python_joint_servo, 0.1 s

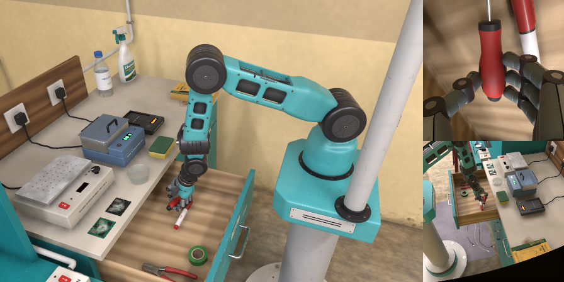R joints -21 64 117 8 -21 -142, 477 133 66, 37 0 -93, -90 26 -36, 20, tips 0 -18 122, 19 15 123, 0 17 123, -19 15 123. Camera 84 858 921, 27 -76 -59, -94 -34 0
arm.servo_j([-0.370, 1.111, 2.049, 0.143, -0.369, -2.478])
arm.gripper.move(0.020)
arm.move_thumb(0.000, -0.018, 0.122)
arm.move_index(0.019, 0.015, 0.123)
arm.move_middle(0.000, 0.017, 0.123)
arm.move_ring(-0.019, 0.015, 0.123)

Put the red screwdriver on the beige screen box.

arm.servo_j([-0.376, 1.052, 2.098, 0.145, -0.358, -2.474])
arm.gripper.move(0.005)
arm.move_thumb(0.000, -0.005, 0.117)
arm.move_index(0.019, 0.008, 0.121)
arm.move_middle(0.000, 0.009, 0.121)
arm.move_ring(-0.019, 0.008, 0.121)
